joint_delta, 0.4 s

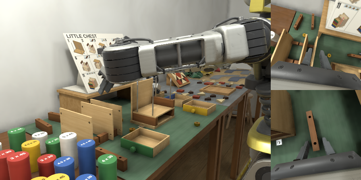R joints 65 18 -61 36 88 -76 99, 592 -142 20, -1 47 -88, 100 1 0, 44. L joints 76 51 -77 109 53 -76 -121, 541 215 175, 57 1 -82, 1 -100 0, 26. Torso joints 437. Base. Camera -81 825 383, 59 -77 -23, -79 -61 0

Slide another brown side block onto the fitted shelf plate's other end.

R500501500500500500500456 L500499500500500499500500 B500500500
